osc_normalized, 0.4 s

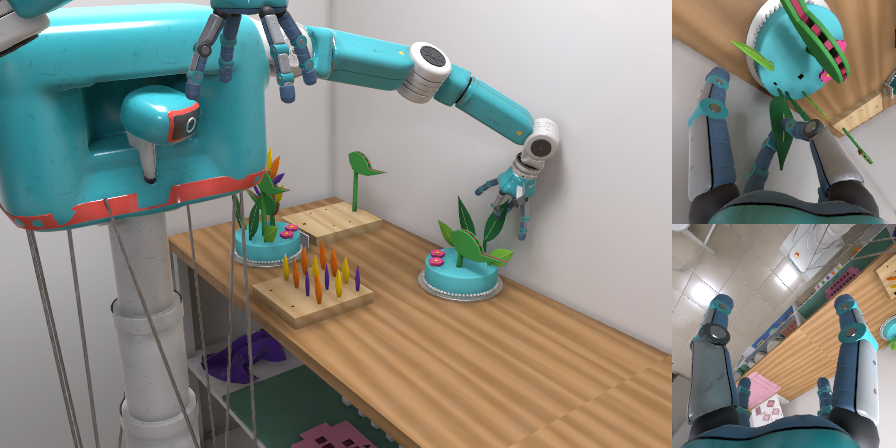R 419 21 604, 0 0 -100, 0 100 0, 126, tips 0 -73 123, 72 0 123, 0 72 123, -72 0 123. L 110 794 182, -43 -1 -90, 1 -100 1, 0, tips 0 4 123, 76 0 122, 0 -7 123, -76 0 122. Base. Camera 1100 -335 738, -77 52 -37, 57 82 -1

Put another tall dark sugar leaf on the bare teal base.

[0.000, 0.000, 0.000, 0.000, 0.000, 0.000, -1.00, 0.000, 0.000, 0.000, 0.000, 0.000, 0.000, 0.000, 0.000, 0.000, 0.000, 0.000, 0.000, 0.016, -0.001, -0.026, 0.000, 0.000, 0.000, 1.00, 0.000, 0.000, 0.000, 0.000, 0.000, 0.000, 0.000, 0.000, 0.000, 0.000, 0.000, 0.000, 0.000, 0.000, 0.000]
